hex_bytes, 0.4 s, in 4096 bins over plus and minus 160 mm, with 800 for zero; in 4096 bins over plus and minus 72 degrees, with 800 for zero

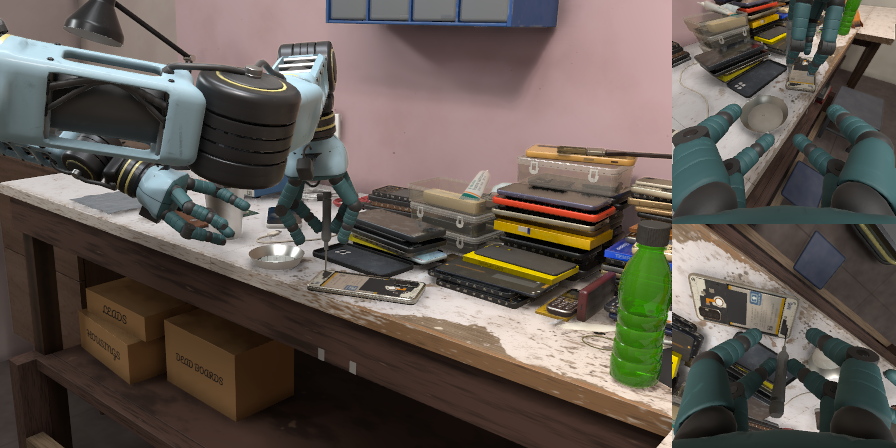R -15 283 969, 9 99 10, -99 8 13, 44, tips 19 -30 131, 19 30 131, -19 10 129, -19 -14 131. L -157 293 1024, 89 42 -16, -17 0 -98, 87, tips 19 52 131, 19 -51 131, -19 -18 131, -19 18 131. Camera 1070, 0 27 96, 100 -1 0

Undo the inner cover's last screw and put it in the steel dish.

8067C980B7D37E067C9B780080080080080080080080080080080080080080080080080080039E800800800800800800800800800800800800
